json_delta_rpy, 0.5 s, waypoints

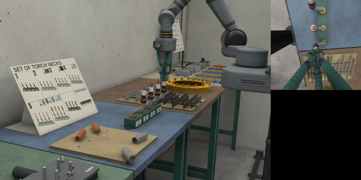R 459 19 172, 0 0 -100, 79 62 -1, 9. Base. Camera -130 1659 475, 40 -89 -21, -91 -42 3

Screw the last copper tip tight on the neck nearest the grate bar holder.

{"arm": {"position": {"x": 0.0, "y": -0.1, "z": 0.0}, "rotation": {"roll": 0.0, "pitch": 0.0, "yaw": -61.2}, "grip": 0.00}, "base": {"forward": 0.0, "left": 0.2, "turn_left": 0.0}}
